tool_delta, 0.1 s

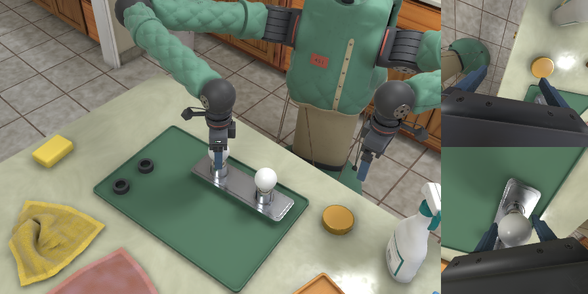R -5 902 864, 0 100 0, 1 0 100, 71. L 392 851 788, 0 100 0, -61 0 -79, 110. Camera 1004, 0 71 70, 100 0 0

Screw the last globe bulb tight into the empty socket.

R500500500500500443500 L500500500
